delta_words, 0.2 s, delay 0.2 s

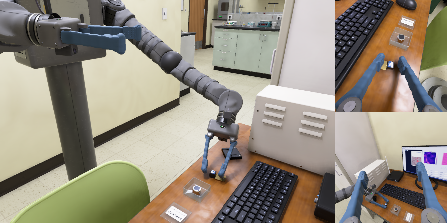R -78 55 491, 99 7 -10, -10 4 -99, 124. L 142 465 598, -32 65 -69, -91 0 42, 36. Camera 1232, 0 40 91, 100 0 0

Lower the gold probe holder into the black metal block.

R right 0 L down 3 away 1 tipright 1 close 23
